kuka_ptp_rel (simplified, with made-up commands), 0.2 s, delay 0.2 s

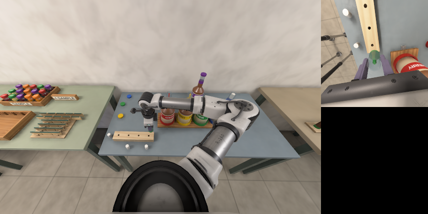R joints 54 93 -98 130 -93 82 -18, 604 65 886, 0 0 -100, 100 5 0, 35. Torso joints 669. Base. Head 0 48. Camera 249 1 1459, 67 0 -74, 0 -100 0

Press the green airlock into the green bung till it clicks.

PTP_REL {A1 5.13, A2 1.74, A3 3.03, A4 -2.16, A5 3.48, A6 1.40, A7 -7.40}
GRIP(26.0)
